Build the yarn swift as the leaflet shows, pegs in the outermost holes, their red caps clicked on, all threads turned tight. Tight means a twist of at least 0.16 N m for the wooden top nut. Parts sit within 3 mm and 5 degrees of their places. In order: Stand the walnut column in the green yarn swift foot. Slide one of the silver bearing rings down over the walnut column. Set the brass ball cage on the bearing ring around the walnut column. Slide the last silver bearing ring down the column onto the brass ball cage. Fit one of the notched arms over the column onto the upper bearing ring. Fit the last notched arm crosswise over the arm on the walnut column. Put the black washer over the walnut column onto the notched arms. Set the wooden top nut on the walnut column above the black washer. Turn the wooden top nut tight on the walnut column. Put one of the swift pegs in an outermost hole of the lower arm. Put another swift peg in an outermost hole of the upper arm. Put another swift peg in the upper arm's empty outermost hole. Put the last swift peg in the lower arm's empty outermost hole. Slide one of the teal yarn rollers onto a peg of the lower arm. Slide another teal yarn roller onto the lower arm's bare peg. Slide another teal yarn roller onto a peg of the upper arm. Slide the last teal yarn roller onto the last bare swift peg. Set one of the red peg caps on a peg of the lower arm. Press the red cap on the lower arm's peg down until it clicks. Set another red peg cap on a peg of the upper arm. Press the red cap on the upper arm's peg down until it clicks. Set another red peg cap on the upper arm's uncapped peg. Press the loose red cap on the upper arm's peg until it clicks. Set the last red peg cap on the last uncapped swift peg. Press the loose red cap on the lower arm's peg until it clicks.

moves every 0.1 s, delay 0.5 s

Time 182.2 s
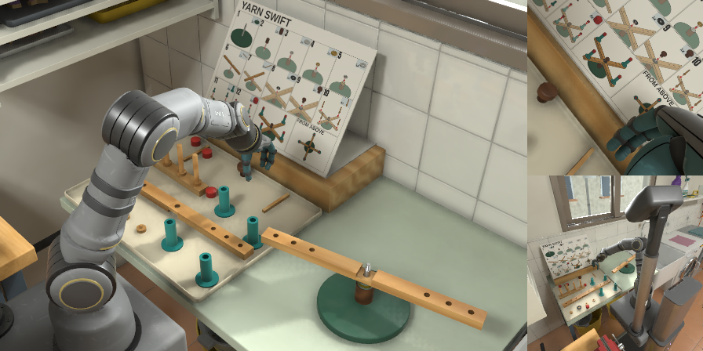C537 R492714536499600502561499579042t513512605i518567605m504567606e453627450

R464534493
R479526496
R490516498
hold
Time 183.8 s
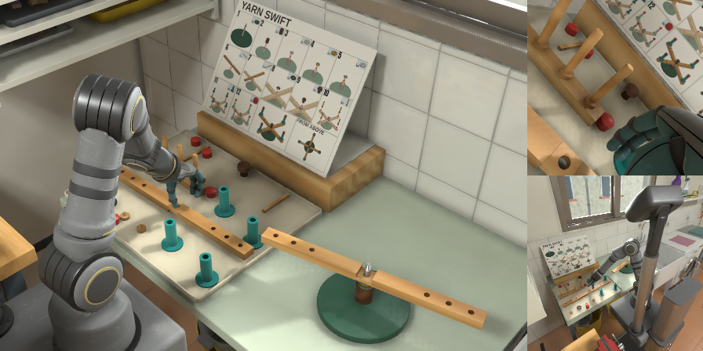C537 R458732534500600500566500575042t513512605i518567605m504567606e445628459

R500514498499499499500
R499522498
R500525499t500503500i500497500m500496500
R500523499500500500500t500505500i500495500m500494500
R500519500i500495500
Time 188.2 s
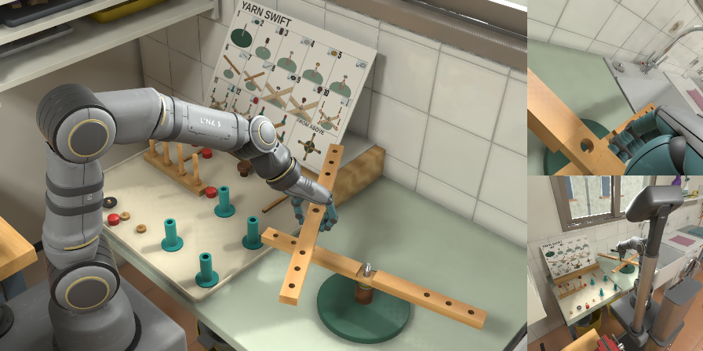C537 R528703477501600508595501470024t512521604i517557605m503557605e441623441

hold
hold
hold
hold
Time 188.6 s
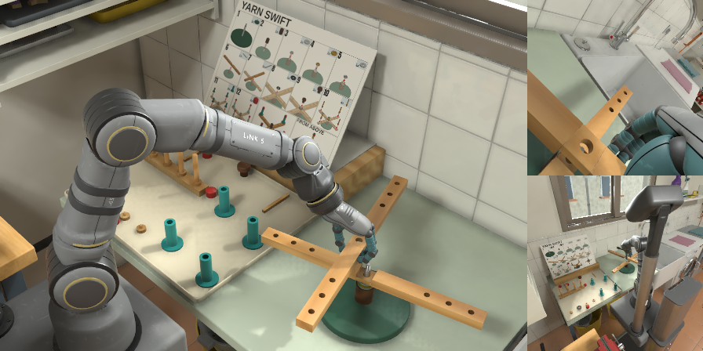C537 R544709464503600507587501451024t512520604i517557605m503557605e454627443

hold
hold
hold
R499499501
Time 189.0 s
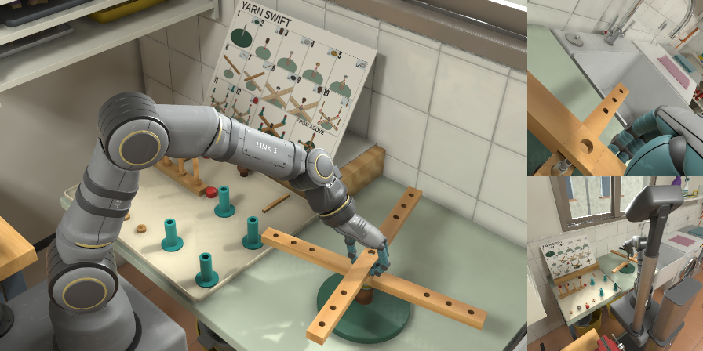C537 R546710462504600507587500450024t512520604i517557605m503557605e456627443

hold
hold
hold
hold
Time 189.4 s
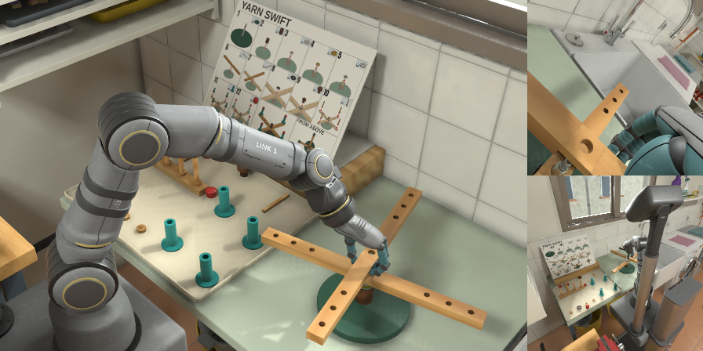C537 R546711462504600507587500450024t512520604i517557605m503557605e456627444

R500505500500499499500
R499510500500498498500
R499516500
R499519500
R500519500t500524492m501491497
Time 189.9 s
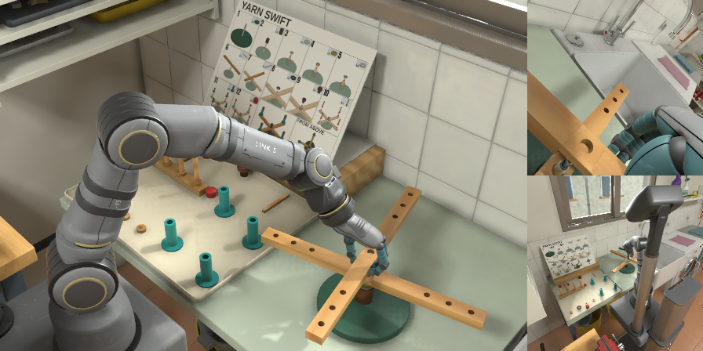C537 R546710462504600507587500450024t512520604i517557605m503557605e456627444

R500517501
R500513501
R500509500
R501505499
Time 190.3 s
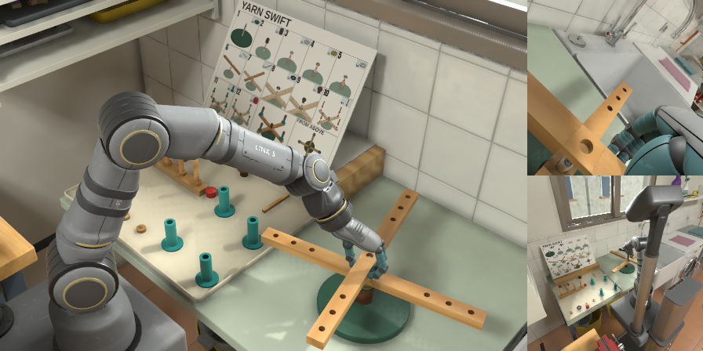C537 R546714462505600507587499451024t512520604i517557605m503557605e457628444

R501503498
R501502499
R500502500t504524492m500489497
hold
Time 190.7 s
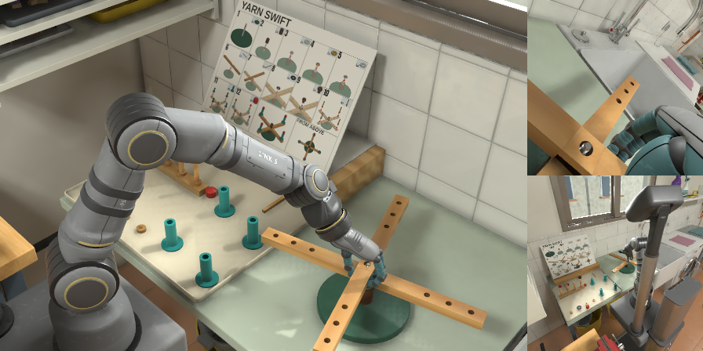C537 R546719462505600507588499452024t510521604i517557605m504558605e459629445

hold
hold
R501500500
hold
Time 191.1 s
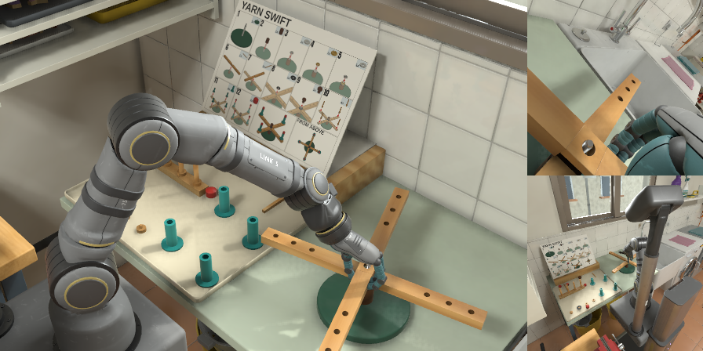C537 R546720462505600507587499452024t510521604i517557605m504558606e459629446

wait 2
R500498501498501501500
R500497502495502502500
R501496502493503504500
R500495503491504504500
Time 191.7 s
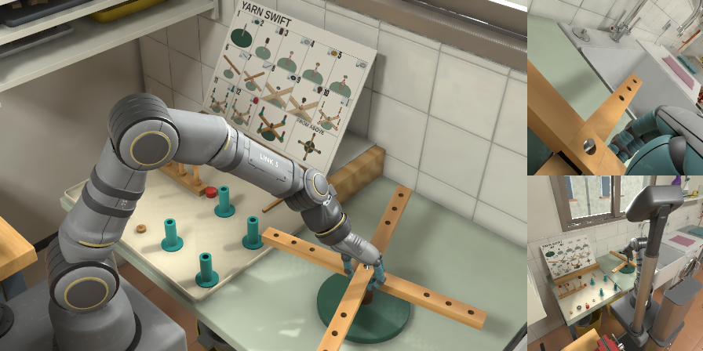C537 R546720462505600507588499452024t511521604i517557605m504558606e459629446

R501495503492504504500
R500496503493504504500
R500499502495503503500
R500500501e505503500
R500502500
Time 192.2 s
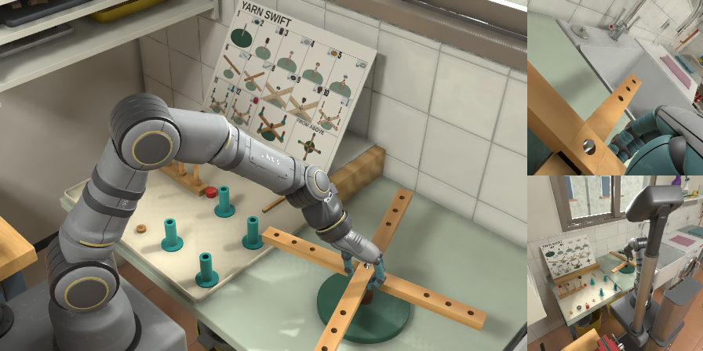C537 R546720462503600503587499450024t511521604i517557605m504558606e460630447

R501503499t504524492m500490496
R502503498
R502503499
R501502499
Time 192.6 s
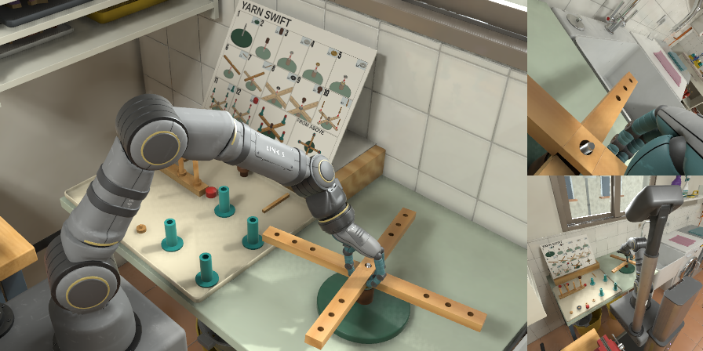C537 R546719463499600495585498447024t511520604i517557605m504558606e462631448

R501502500
hold
hold
hold
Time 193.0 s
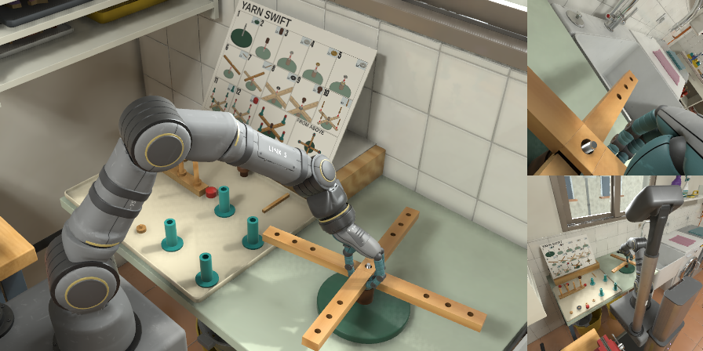C537 R546720463499600495584498446024t512520604i517557605m503557606e463632448

hold
R500500500502500499500
R499499500504499499500
R499500499505499498500
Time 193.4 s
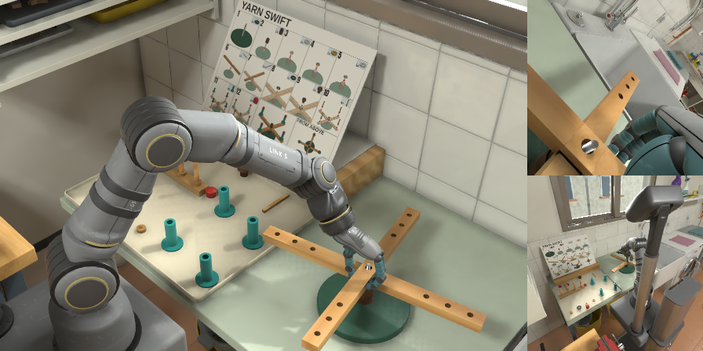C537 R546720462499600495584498446024t512520604i517557605m503557606e463632448

R499500499505499499500
R500502499
R500503500
hold
R500502500
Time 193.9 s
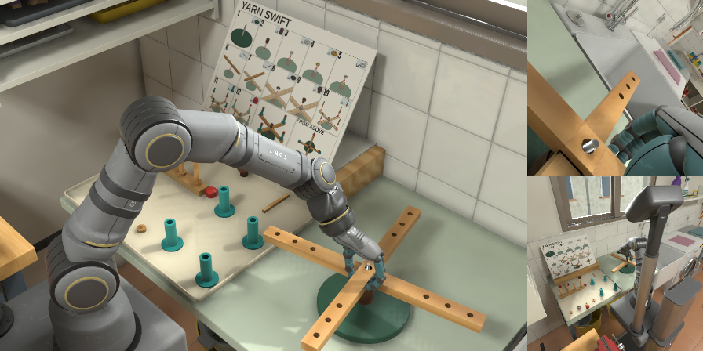C537 R546720462500600497585499447024t513520604i517557605m503557606e462631447

hold
Rt501525492
hold
hold
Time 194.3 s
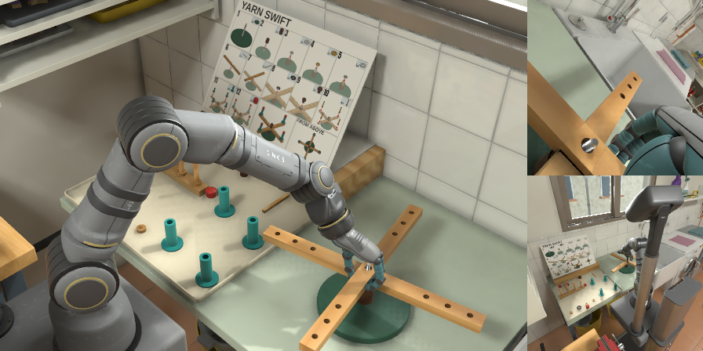C537 R546721462501600500585500447024t513520604i517557605m503557605e462631447

Rt500513497i500493499m500495499
Rt501500500i500499500m500499500
Rt500499500i500501500m500501500
Rt500499500i500501500m500502500
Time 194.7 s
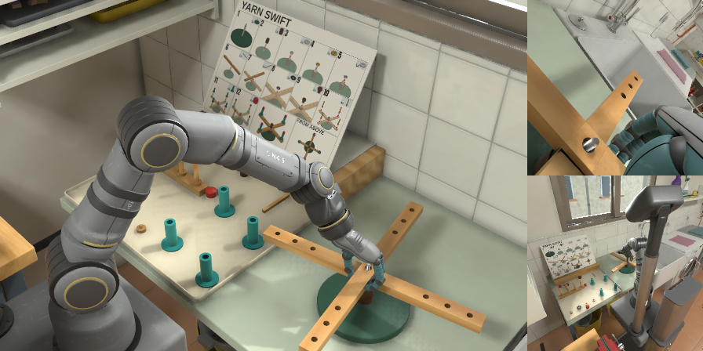C537 R546721462501600501585500447024t513520604i517557605m503557605e462631447

Rt500499500i500502500m500502500
Rt500498500i500503500m500503500
Rt500493500i500508500m500506500
Rt500495499i500507500m500506499
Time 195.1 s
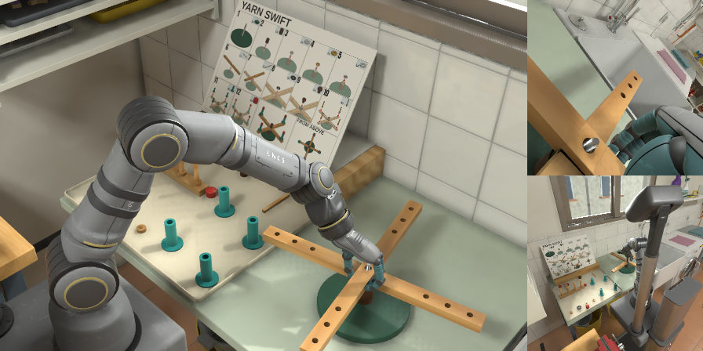C537 R546721462501600501585500447026t513519605i517558605m503558606e462631447

Rt500497499i501503500
hold
Rt500501500
hold
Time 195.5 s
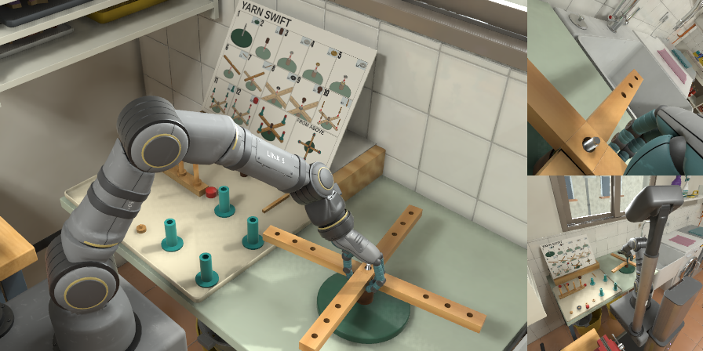C537 R546721462500600501585500447031t513517605i517561605m503560606e462631447

hold
R500494500
R500486500
R500474500
R501467500t500496500i500503500m500503500
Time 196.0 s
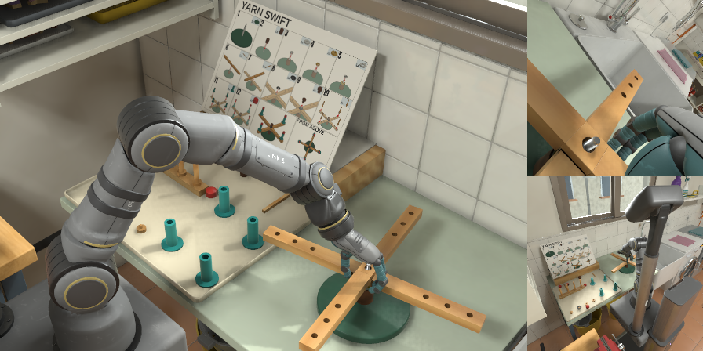C537 R546721462500600501585500447039t513513604i518565605m503566605e462631447

R501472500500502500500t500495500i500504500m500504500
R501481501500504500500i500504500
hold
hold
hold
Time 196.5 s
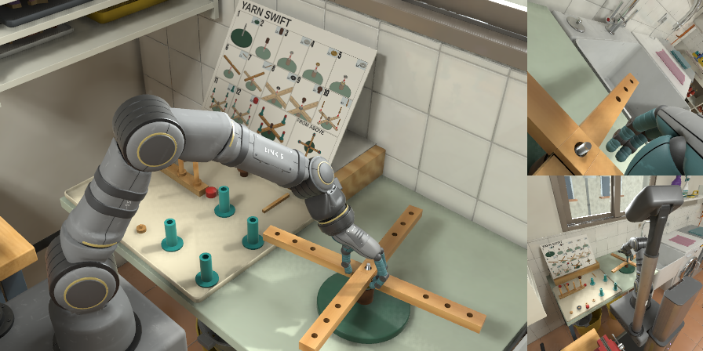C537 R546716462501600501585500447040t513513604i518565605m503566605e460630446

hold
R500507500499501501500
R500514500
R500521500
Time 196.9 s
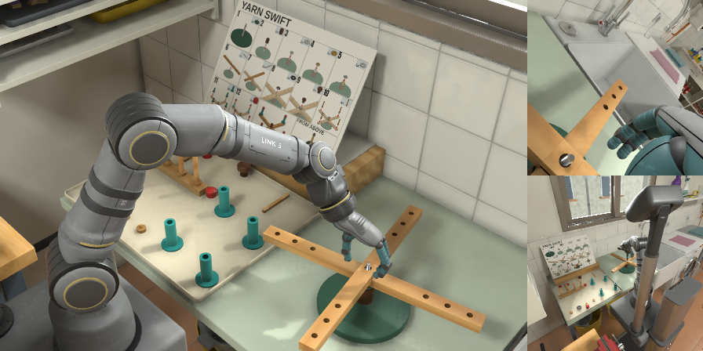C537 R546711463501600501583500444048t513509604i518569605m503569605e458629445

R500524500t500504500i500497500m500497500
R500522499t500506500i500495500m500495500
R500519499i500495500
R500512500t500505500i500495500m500495500
Rt500504500i500495500m500495500
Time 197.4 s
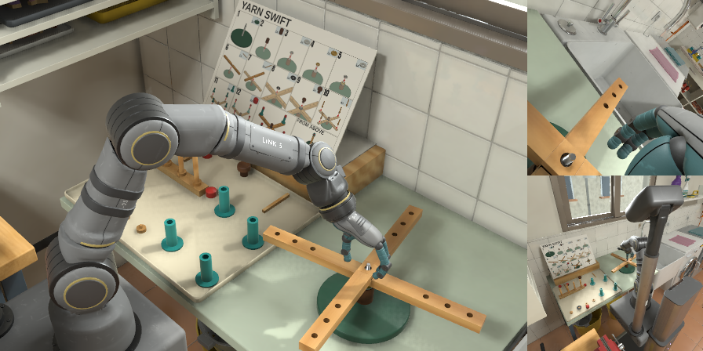C537 R546713463500600500583500444048t513509604i518569605m503569605e460630446

Rt500504500i500495500
Ri500495500m500496500
Rt500503500i500496500m500496500
Rt500503500i500495500m500496500
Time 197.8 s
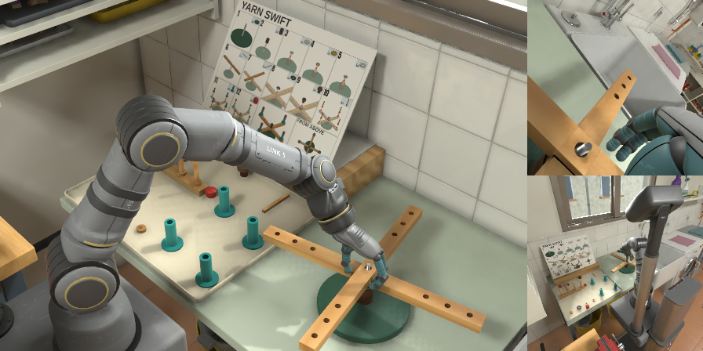C537 R546720463500600500583500444038t513514604i518565605m503565605e462631448

Rt500499500i500501500m500496500
Rt500503500i500498500m500499500
Rt501513497i499492498m500497499
Rt502523494i499486496m501495498
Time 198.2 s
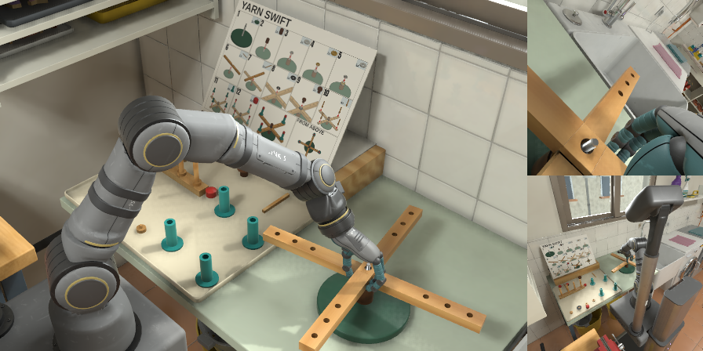C537 R546721463500600500583500444029t513518604i518559605m503560605e462632448

Rt502524492i499485495m501493497
R500500499503500499500t502524493i500484495m501491497
R500499499507500498500m500491497
R500499498509500497500
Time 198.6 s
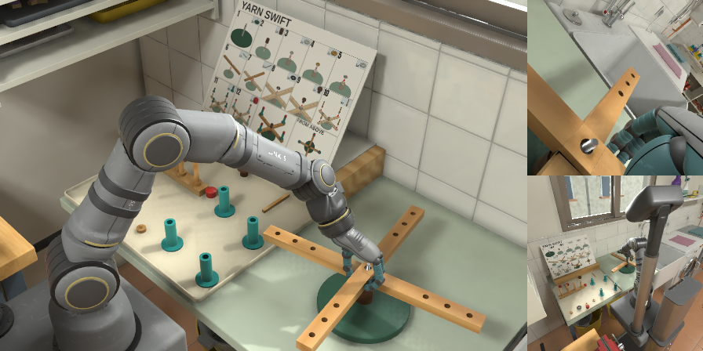C537 R546721463500600500583500444028t513518604i518558605m503558605e462632448

R500498498509500497500
hold
hold
hold
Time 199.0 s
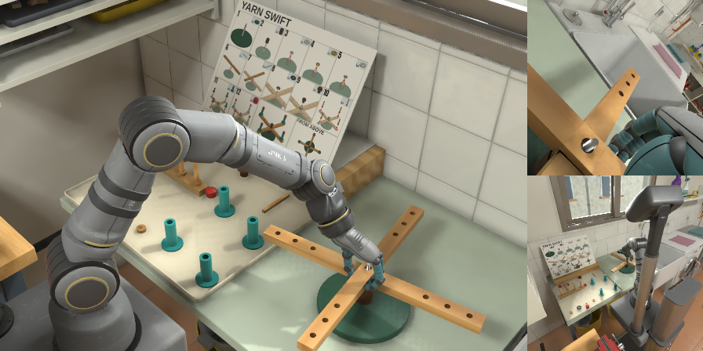C537 R545721463500600501583500444024t513520604i518557605m504557605e462631447

hold
R500499500501499499500
hold
R500500499502498499500
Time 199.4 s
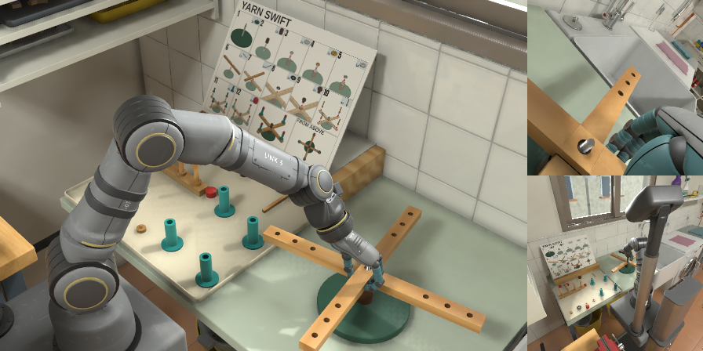C537 R546721462503600509583503444024t513520604i519557605m503557605e460630446

R500501499501498499500
R500502499
R500502500
R500502500
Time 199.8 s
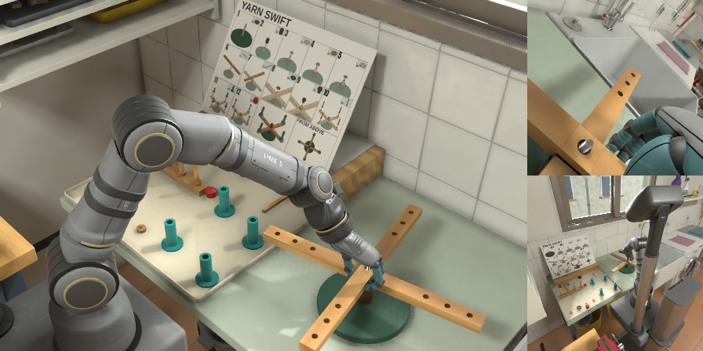C537 R545721462503599510583503444024t513520604i519557605m503557605e460630445

hold
hold
hold
R500502500
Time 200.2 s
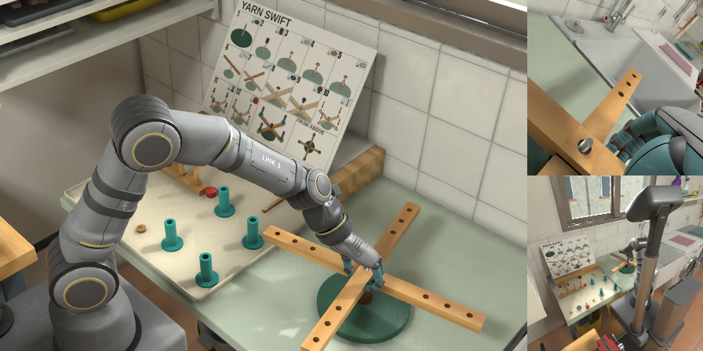C537 R545721462504599511584503446024t513520604i519557605m503557605e460630445

R500504500t502518495i499488497m500494498
R500504500501500500500t501506499i499496499m500498499
Rt500499500i500501500m500501500
R501501500t500499500i500501500m500501500
Rt500499500i501502500m500502500
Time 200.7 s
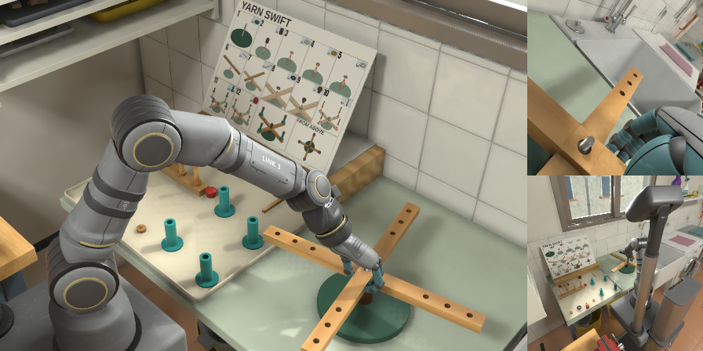C537 R545722462504599511584503446024t513520604i519557605m503557605e460630445

Rt500498500i500502500m500503500
Rt500495500i500506500m500506500
hold
Ri499504500
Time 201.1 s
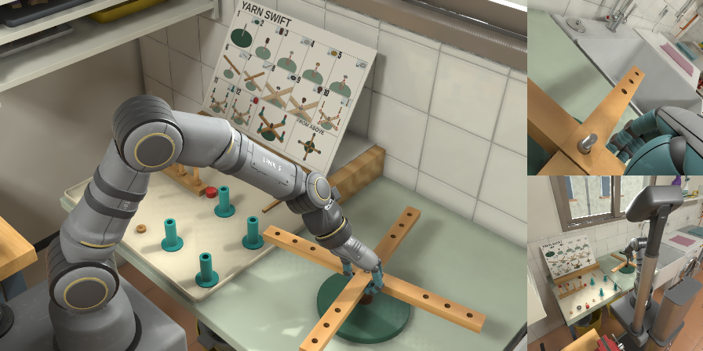C537 R545723462504599512584503446027t513518605i518558606m503558605e461630446

Rt500499500
R500499500
R500493500
R500486500
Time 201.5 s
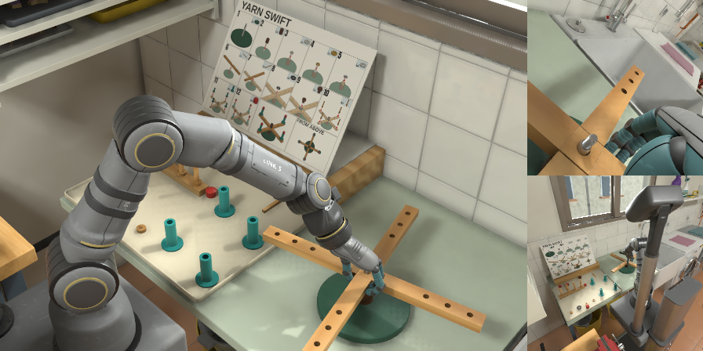C537 R546723462504599512584503446035t513515605i519562606m503563605e461630446

R500475500
R498467503t500498500i500503500m500502500
R490465514499499500500t500496500i500505500m500505500
R479468529499497500500
R467477544499493500500m500503500
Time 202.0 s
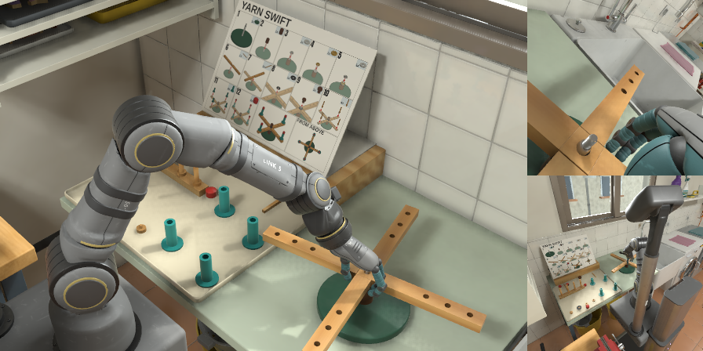C537 R546722462504599512584503446039t513513605i518565606m503565605e460630445

R459487552499490501500
R453495555499488501500
R451499555498488501500
R449502554498487501500
